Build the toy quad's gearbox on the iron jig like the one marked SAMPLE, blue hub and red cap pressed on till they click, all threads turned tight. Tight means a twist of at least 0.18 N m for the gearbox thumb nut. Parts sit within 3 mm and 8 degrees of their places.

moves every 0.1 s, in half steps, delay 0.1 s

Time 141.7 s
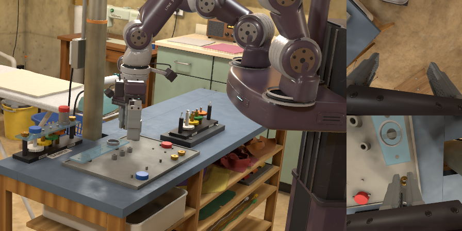C517 R466661741499600501414499551014e496542725 L480614582501600500513500401094e525504589

R558436538
R577462553
R584480562
R588490562
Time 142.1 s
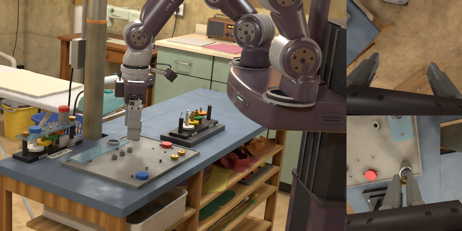C517 R477647749499600500414499551014e505528730 L480614582501600500513500401094e525504589

R590494562
R588496562
R588496562
R590494562
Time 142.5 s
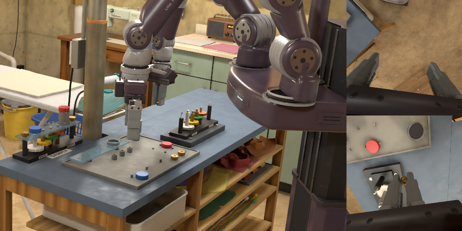C517 R496645763499600500414499551014e517525740 L480614582501600500513500401094e525504588

R590494562500500500500
R590494562
R590494562
R588496562
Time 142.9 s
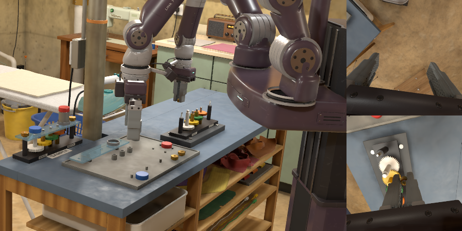C517 R516644777499600500414499551014e531525750 L480614582501600500513500401094e525504588

R582498557
R571502551
R548514533
R525526514
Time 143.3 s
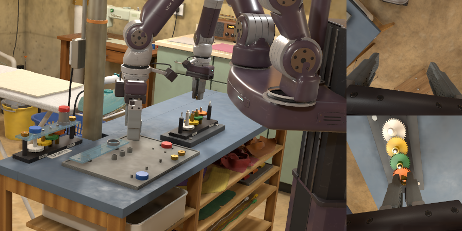C517 R533644790499600500414499551014e543527756 L480614582501600500513500401094e525504588

R510518505
hold
hold
hold
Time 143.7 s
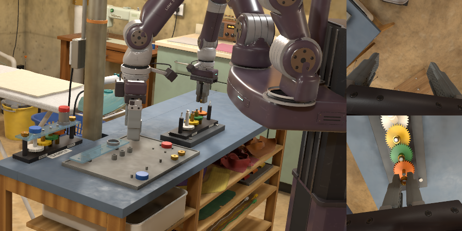C517 R536648792500600500414500551014e545530758 L480614582501600500513500401094e525504588

hold
R500500496
R500502494
R500506494
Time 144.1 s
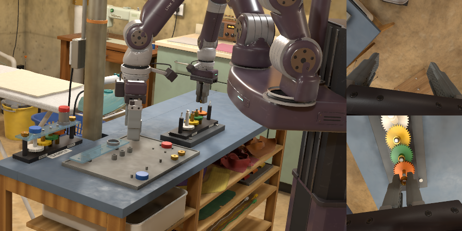C517 R536648792500600500414500551014e545530758 L480614582501600500513500401094e525504588

R502508496
R502508498
R502508500
R502508500
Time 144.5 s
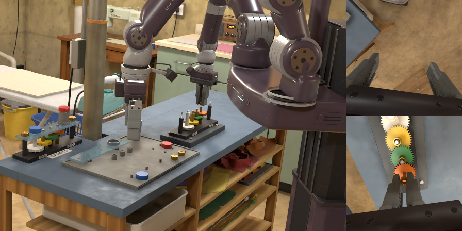C517 R536651792500600500414500551014e544532759 L480614582501600500513500401094e525504588

R502508498
R502508498
R502508498
R502508498
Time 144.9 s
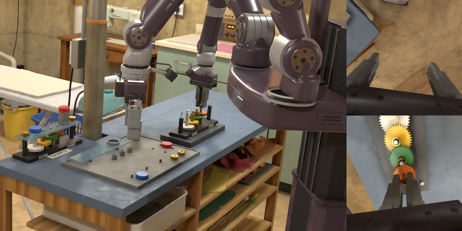C517 R536653792500600500414500551014e544534759 L480614582501600500513500401094e525504588

R502508498
R502508498
R502508498
R500510498
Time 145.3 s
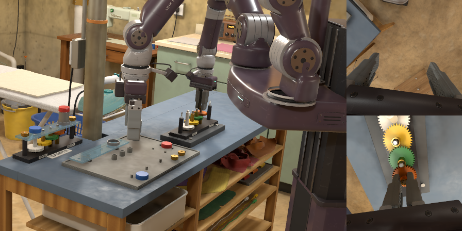C517 R536655792500600500414500551014e544536760 L480614582501600500513500401094e525504588

R500510498
R502508498
R502506498
hold
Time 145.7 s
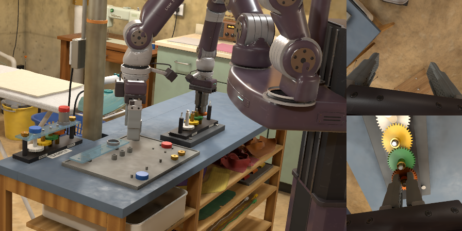C517 R536658792500600500414500551014e544538761 L480614582501600500513500401094e525504588

R502502498
hold
hold
R502498498
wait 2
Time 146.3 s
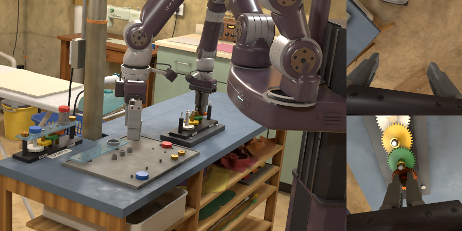C517 R536658792500600500414499551014e544538761 L480614582501600500513500401094e525504589

hold
R500498498500500500510
hold
hold
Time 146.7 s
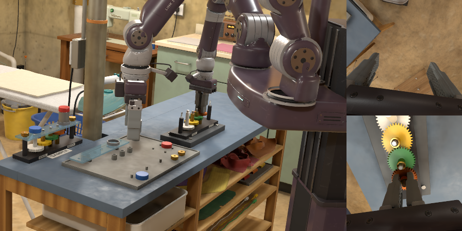C517 R536658792500600500414500551019e544538761 L480614582501600500513500401094e525504588

hold
hold
R504482498
R502462498500500500540
R495440490500500500540
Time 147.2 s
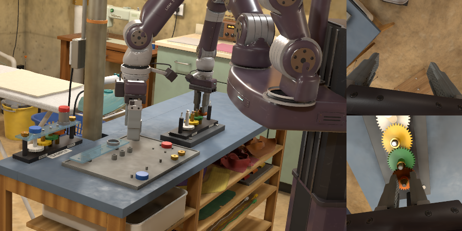C517 R536656792500600500414500551024e544537760 L480614582501600500513500401094e525504588

R483424477500500500540
R463438457500500500514
R440468438
R427494427
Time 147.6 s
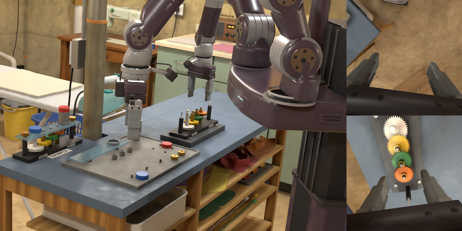C517 R531643787500600501414499551067e542525754 L480614582501600500513500401094e525504588

R425510425
R425516423498500500500
R425516423
R427516421
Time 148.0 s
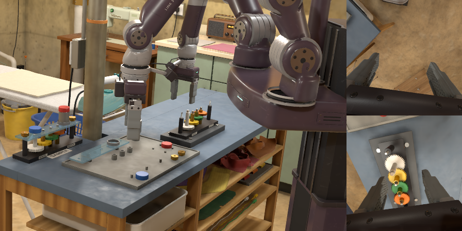C517 R514644771500600501414500551068e529523746 L480614582501600500513500401094e525504589

R427516421
R425514423
R425516423
R427516423
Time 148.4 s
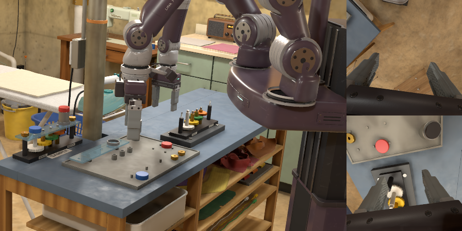C517 R497648755500600501414500551068e515525737 L480614582501600500513500401094e525504589

R427516423
R425516423
R425516423
R425516423500500502500
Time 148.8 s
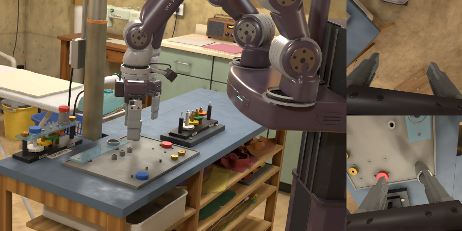C517 R480652738500600500414500551068e503529724 L480614582501600500513500401094e525504589

R425516423
R425516423
R427516423
R431516427
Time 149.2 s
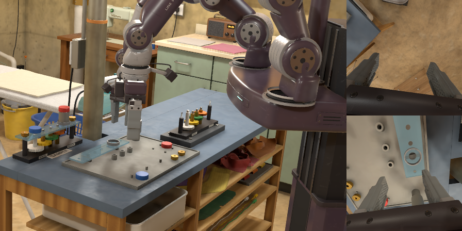C517 R463656722500600501414500551068e493536711 L480614582501600500513500401094e526504589

R436516434
R451520451
R470524470
R487518485
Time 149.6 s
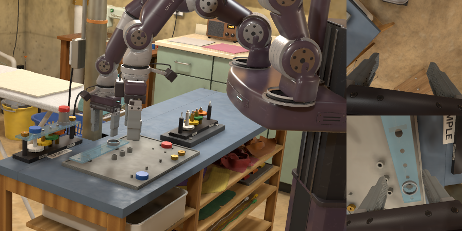C517 R450660708500600500414500551068e488544701 L480614582501600500513500401094e526504589

R496506494
R502500498500500500500
hold
hold
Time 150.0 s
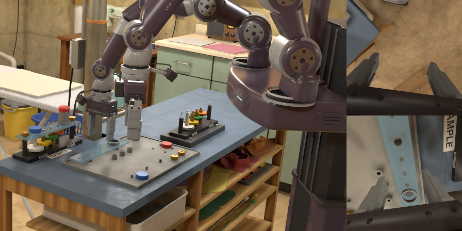C517 R448662706500600500414500551068e487547700 L480614582501600500513500401094e526504589

R502516500500498502500
R504536502
R504544502
R504544502
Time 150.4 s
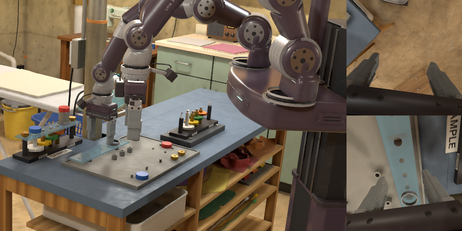C517 R448666706500600500414500550068e486551700 L480614582501600500513500401094e526504589

R504534500
R502520498
R502508498
hold
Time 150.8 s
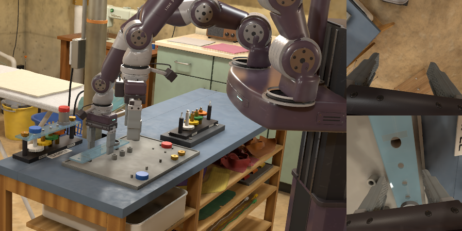C517 R448674706500600500414500550068e486558701 L480614582501600500513500401094e526504589

hold
R502498500500500500460
R502498500500500500460
R502498500500500500490
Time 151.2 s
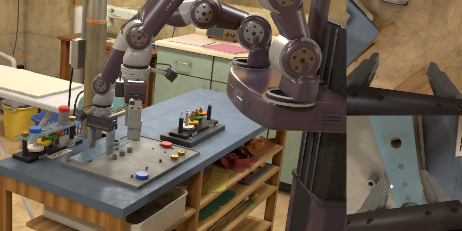C517 R448675706500600500414500550056e486558701 L480614582501600500513500401094e526504589

R502498500500500500490
R502498500500500500490
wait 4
R502476498
R502450498
R502426500
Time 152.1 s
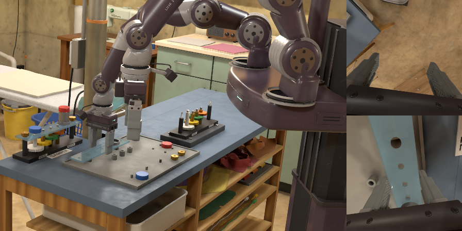C517 R448673706500600500414500550056e486557701 L480614582501600500513500401094e526504589

R510412507
R530416526
R551432545
R566456560
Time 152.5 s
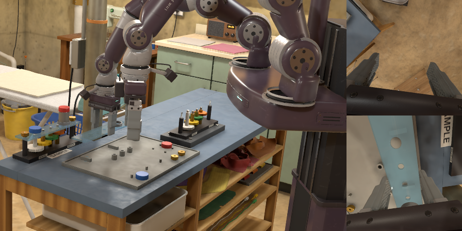C517 R451656709499600500414499550056e489540702 L480614582501600500513500401094e526504589

R576476567
R578486571
R580490571
R580490569
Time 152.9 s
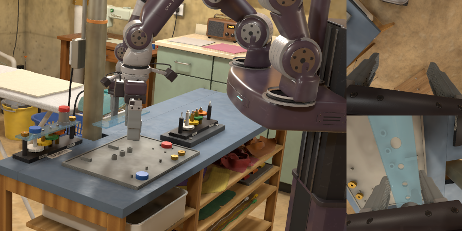C517 R466650724499600500414499550056e497530713 L480614582501600500513500401094e526504588

R580490569
R580492569
R580492571
R580492571
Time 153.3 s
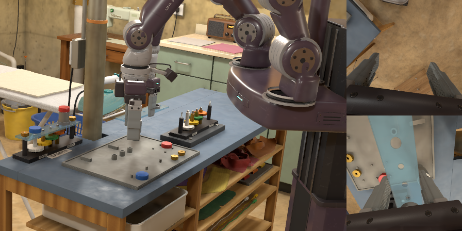C517 R483648739499600500414499550056e506526725 L480614582501600500513500401094e525504589

R580490571500502500500
R580490569
R580490569
R580490569
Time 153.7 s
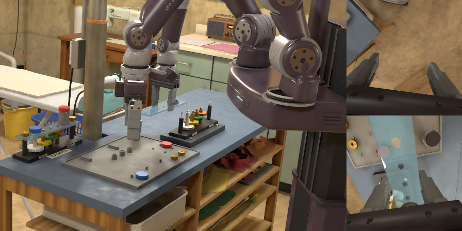C517 R500647755499600500414499551056e518524737 L480614582501600500513500401094e525504588

R580490571
R580492571
R578492569
R572494565
